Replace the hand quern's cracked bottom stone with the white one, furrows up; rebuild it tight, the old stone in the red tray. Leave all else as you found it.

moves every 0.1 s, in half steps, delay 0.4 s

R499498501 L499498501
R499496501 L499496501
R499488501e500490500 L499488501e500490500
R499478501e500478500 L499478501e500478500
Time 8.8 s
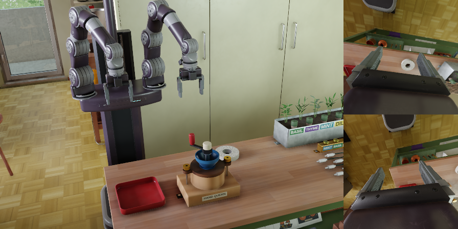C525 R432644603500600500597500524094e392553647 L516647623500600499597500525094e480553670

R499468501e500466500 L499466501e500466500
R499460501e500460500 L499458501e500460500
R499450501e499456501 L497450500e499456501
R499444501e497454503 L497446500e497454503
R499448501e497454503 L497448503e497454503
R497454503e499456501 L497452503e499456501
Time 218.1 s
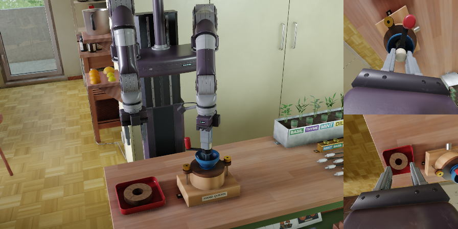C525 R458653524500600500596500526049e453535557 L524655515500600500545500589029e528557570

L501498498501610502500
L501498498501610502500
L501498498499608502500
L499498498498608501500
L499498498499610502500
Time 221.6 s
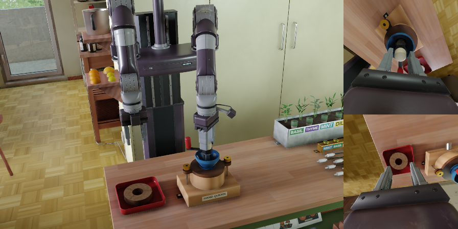C525 R458653524500600500596500526049e453535557 L525655514500600500446500416041e528556569

L501498502501392498500
L501498502500392500500
L501498502498392499500
L501498502499392498500
L499498504501390498500
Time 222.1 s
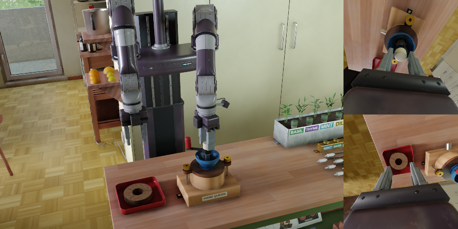C525 R458653524500600500596500526049e453535557 L525655514501600500550500413041e528556570

L499498504500390500500
L501498502500392500500
L501498502498392499500
L501498502498392499500
L501498504500392500500
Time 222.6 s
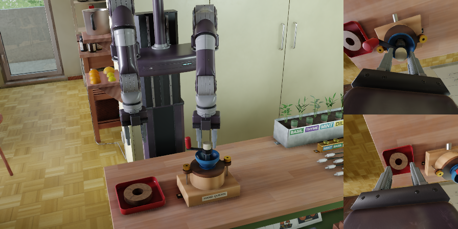C525 R458653524500600500596500526049e453535557 L525655514501600500599499484041e527556570

L501498504500390500500
L499498502500390500500
L499498502499392498500
L501498502499392498500
L501498502500392500500
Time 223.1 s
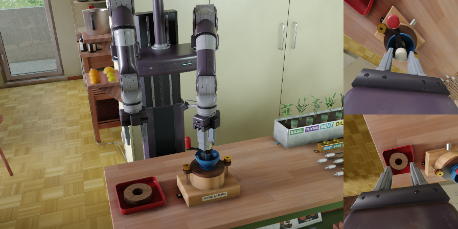C525 R458653524500600500596500526049e453535557 L525655514500600500569500573041e528556570

L501498502500390500500
L501498502498390499500
L499498502499392498500
L499498504501392498500
L501498502500400500500
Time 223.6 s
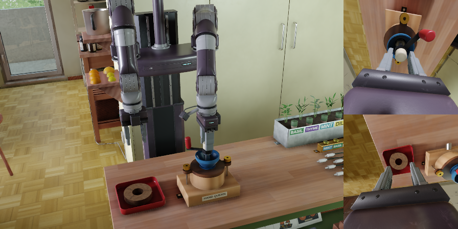C525 R458653524500600500596500526049e453535557 L525655514499600501468499595041e528556570

L501498502498434499500
hold
hold
L501498502500500500480
hold
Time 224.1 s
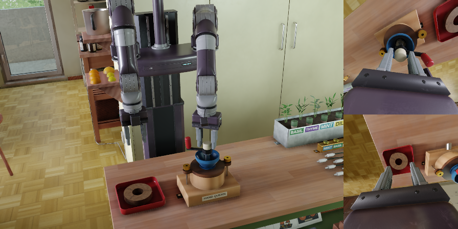C525 R458653524500600500596500526049e453535557 L525655514499600500405499531041e528556570

hold
hold
L499498502500508500500
L499498502500544500500
L499498504499584502500
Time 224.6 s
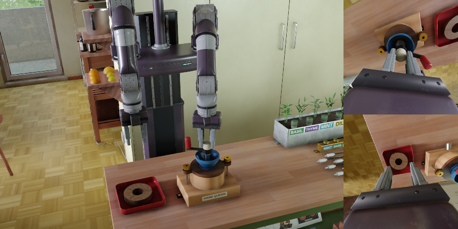C525 R458653524500600500596500526049e453535557 L525655514500600500403500525030e528556570

L499498502499606502500
L501498502499610502500
L501498502501608502500
L501498502501608502500
L501498502501610502500
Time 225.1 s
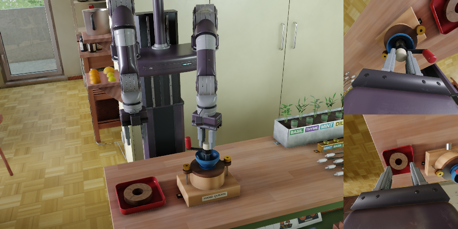C525 R458653524500600500596500526049e453535557 L525655514500600500415500553030e528556570

L501498502501610502500
L501498502502610501500
L502498501502608501500
L502498501502610501500
L502498501502610501500
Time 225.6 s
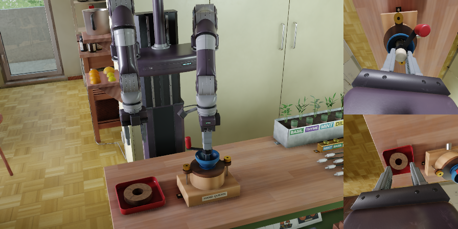C525 R458653524500600500596500526049e453535557 L524655514500600500498500600030e528556570

L502498501500610500500
L500498500500610500500
L500498500500608500500
L500498500499610502500
L500498500499610502500
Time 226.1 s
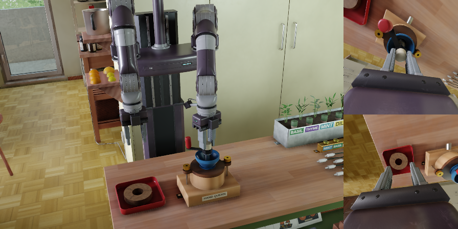C525 R458653524500600500596500526049e453535557 L525655515500600500588500548030e528557570

L500498500499608502500
L498498499499610502500
L498498499501610502500
L498498499501608502500
R499498502 L498498499501610502500
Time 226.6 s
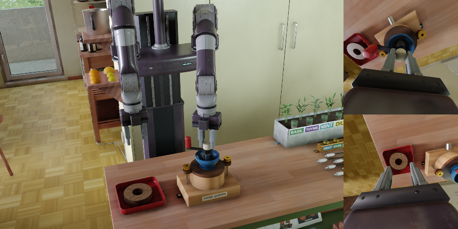C525 R458653524500600500596500526049e453535557 L525656515501600500588499453030e528556570

L498498499499610502500
L498498501501608502500
L498498501501608502500
L498498501501606502500
L498498501501594502500
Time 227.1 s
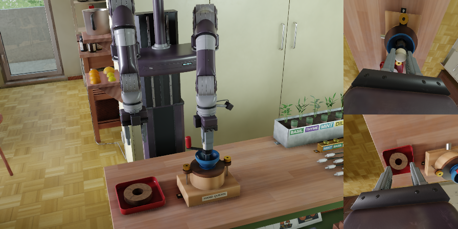C525 R458653524500600500596500526049e453535557 L525656514501600500509500400030e528556570

L498498501500580500500
L498498501500572500500
L499498502499570502500
L500498500499572502500
L499498502500568500500
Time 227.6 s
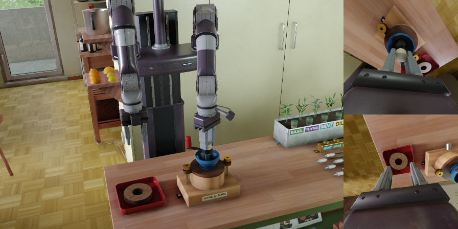C525 R458653524500600500596500526049e453535557 L525656514500600500427500431030e528556570

L499498502500546500500
hold
hold
hold
L499498502500502500511
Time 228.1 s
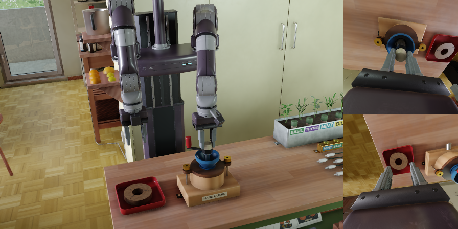C525 R458653524500600500596500526049e453535557 L525656514500600500402500479030e528556570

hold
hold
hold
L501498504500476500500
L501498504500434500500
L501498502498402499500
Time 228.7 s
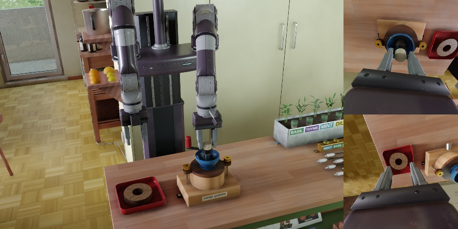C525 R458653524500600500596500526049e453535557 L525656514500600500401500487041e528557570

L501498502498390499500
L501498502498390499500
L499496502500390500500
L499496502501388498500
L501498502501388498500
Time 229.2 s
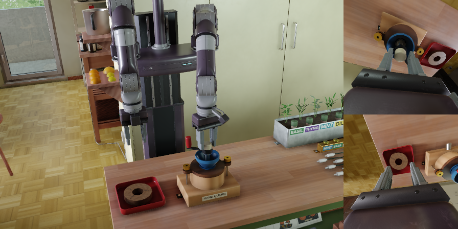C525 R458653524500600500596500526049e453535557 L525656514500600500414500449041e528556570

L501500504500414500500
L501498504500456500500
hold
hold
L501498502500500500480
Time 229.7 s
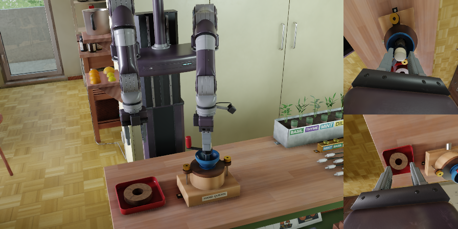C525 R458653524500600500596500526049e453535557 L525655514500600500496500400041e528557570

hold
hold
hold
L502498501500518500500
L502500501500550500500
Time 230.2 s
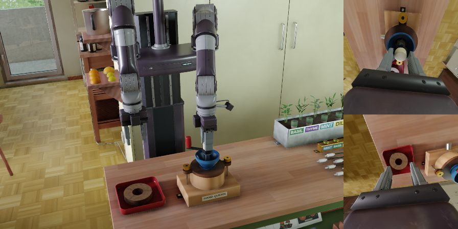C525 R458653524500600500596500526049e453535557 L525655514500600500516500401041e528557570

L502500501498558501500
L502500501498538501500
hold
hold
L499498502500502500513
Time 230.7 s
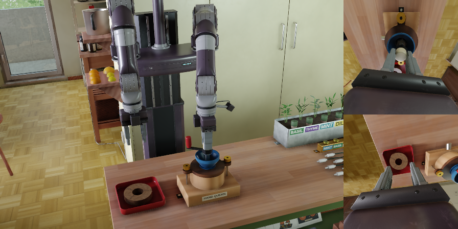C525 R458653524500600500596500526049e453535557 L525655514500600501502501400030e528557570

L499496502
hold
L501492502
L503484505500498500500
L506474508500490500505
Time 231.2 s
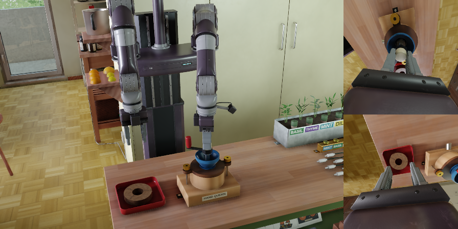C525 R458653524500600500596500526049e453535557 L525655514500600500487500401041e528556570

L520464520500482500500
L539456533500474500505
L560458549500466500500
L571462560501460498505
L576468565501458498500
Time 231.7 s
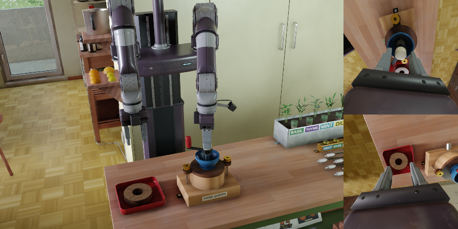C525 R458653524500600500596500526049e453535557 L525653515500600500489500401048e528554570

L571470562502462501500
L554480547502472501500
L537488532502480499500
L518496517502488499500
L507500506500496500503
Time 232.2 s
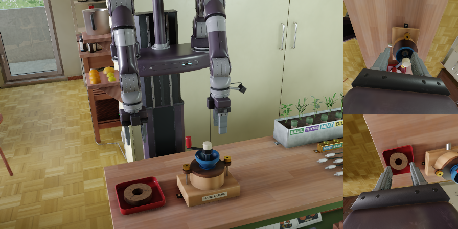C525 R458653524500600500596500526049e453535557 L540643527500600499520499402058e536538577

L501500502500500500500
hold
hold
hold
hold
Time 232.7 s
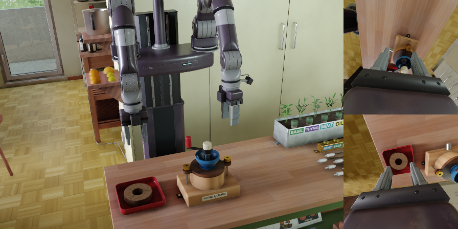C525 R458653524500600500596500526049e453535557 L548640533500600500535500406058e541533581

hold
hold
hold
hold
L497500503
hold
L499498502
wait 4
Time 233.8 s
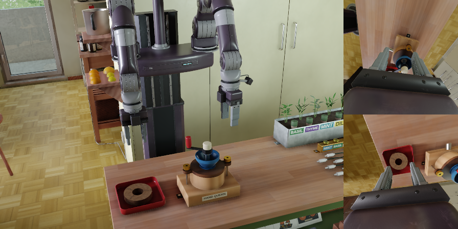C525 R458653524500600500596500526049e453535557 L548641534500600500535500406061e541533581

hold
hold
hold
hold
hold
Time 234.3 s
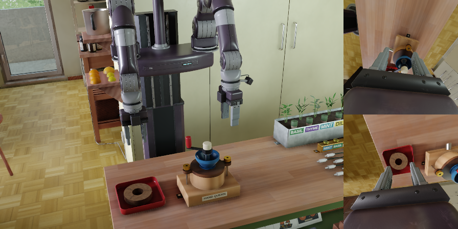C525 R458653524500600500596500526049e453535557 L548641533500600500535500406061e541533581

hold
hold
hold
hold
hold
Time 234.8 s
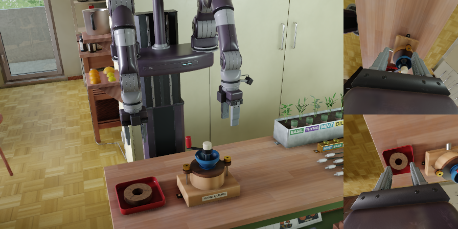C525 R458653524500600500596500526049e453535557 L548641533500600500535500406061e541533581

done
